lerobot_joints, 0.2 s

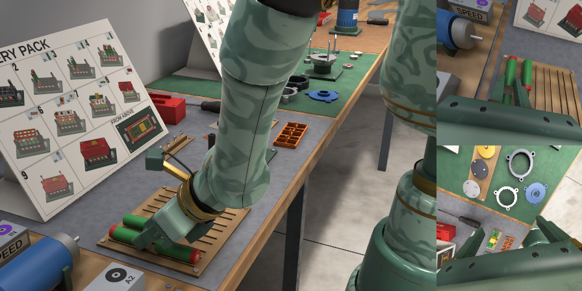R joints 99 43 -117 98 -111 79 -104, 464 -242 204, 0 0 -100, -71 -71 0, 110. L joints 51 75 -117 96 -31 -41 151, 352 490 21, 71 10 -70, 13 -99 0, 20. Torso joints 458. Base. Camera -82 947 467, 50 -76 -42, -84 -55 0
{"right_j1.pos": 98.9, "right_j2.pos": 43.3, "right_j3.pos": -116.9, "right_j4.pos": 97.9, "right_j5.pos": -111.0, "right_j6.pos": 79.1, "right_j7.pos": -104.0, "right_grip.pos": 100, "left_j1.pos": 50.8, "left_j2.pos": 75.1, "left_j3.pos": -117.1, "left_j4.pos": 95.9, "left_j5.pos": -30.8, "left_j6.pos": -41.3, "left_j7.pos": 151.3, "left_grip.pos": 18, "t1.pos": 457.6, "forward.pos": 0.0, "left.pos": 0.0, "turn_left.pos": 0.0}

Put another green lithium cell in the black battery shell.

{"right_j1.pos": 98.9, "right_j2.pos": 43.3, "right_j3.pos": -116.9, "right_j4.pos": 98.0, "right_j5.pos": -111.0, "right_j6.pos": 79.1, "right_j7.pos": -104.0, "right_grip.pos": 100, "left_j1.pos": 51.7, "left_j2.pos": 75.9, "left_j3.pos": -117.2, "left_j4.pos": 97.1, "left_j5.pos": -29.6, "left_j6.pos": -40.7, "left_j7.pos": 149.3, "left_grip.pos": 11, "t1.pos": 457.6, "forward.pos": -0.1, "left.pos": 0.0, "turn_left.pos": 0.0}
